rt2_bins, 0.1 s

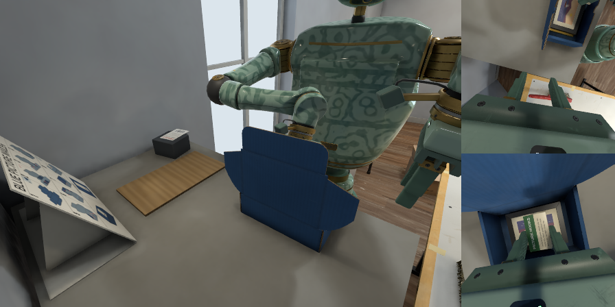R 433 -18 106, 42 -2 -91, -3 -100 1, 43. L 525 225 240, -1 -17 -99, -100 1 1, 45. Base. Camera 915 194 474, -67 -57 -48, -62 78 -5

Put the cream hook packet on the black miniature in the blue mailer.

0 131 132 127 128 128 128 178 128 128 128 128 128 128 150 128 128 128
